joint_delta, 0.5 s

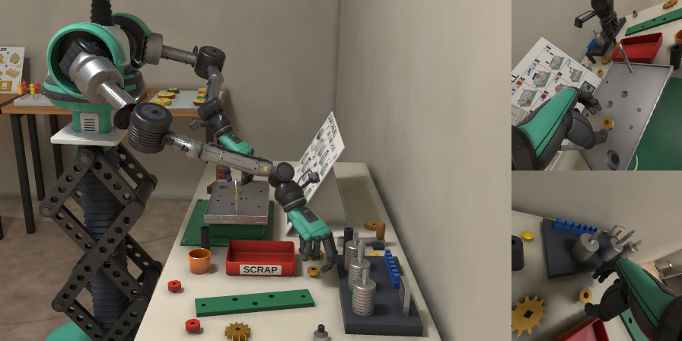R joints 57 43 -67 49 37 -51 68, 611 -472 47, 1 1 -100, 70 -72 0, 50, tips 15 15 124, 24 79 125, 6 79 125, -10 40 66, -21 39 60. L joints 79 17 -104 103 37 -58 72, 408 -108 122, 0 -1 -100, -84 55 0, 38, tips 15 -20 124, 24 -73 125, 6 -73 125, -10 -40 66, -21 -40 59. Torso joints 338. Base. Camera 478 -1683 692, -1 95 -33, 100 1 0

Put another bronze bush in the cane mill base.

R481482499481484523521495t501502500i500498500m500497500r500500500l501500499 L500500500500500500500501t500500500i500500499m500501500r500500500l500500500
